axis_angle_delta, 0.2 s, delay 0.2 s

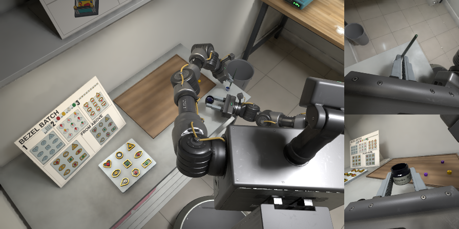R 539 141 89, 26 97 0, 97 -26 0, 42. L 676 32 101, 11 -64 -76, -99 -17 0, 5. Base. Camera -264 350 1267, 52 -2 -86, 4 -100 4

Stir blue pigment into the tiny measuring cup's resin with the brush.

right position: 0.0 -0.3 0.0; rotation: 0.90 -0.03 -0.43 0.1; gripper: 3.3
left position: -0.1 0.6 -0.1; rotation: 0.97 0.02 0.22 0.3; gripper: 0.0
base: 0.0 0.0 0.0
